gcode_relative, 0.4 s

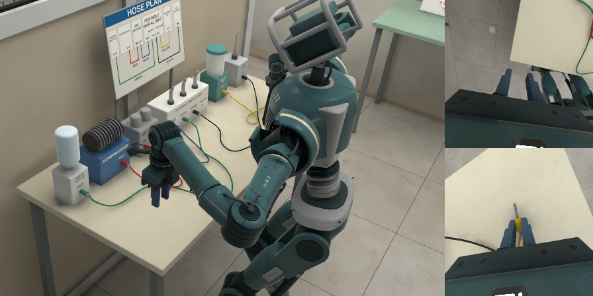R 237 -589 839, -15 -31 -94, -89 45 -1, 13. L 318 401 1025, 4 -2 -100, -19 -98 1, 31. Base. Camera -159 1399 1977, 25 -78 -57, -93 -36 8

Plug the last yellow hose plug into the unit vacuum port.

T1 G91 G1 X22.6 Y25.0 Z29.2 A-0.1 B0.2 C14.3 S0.3
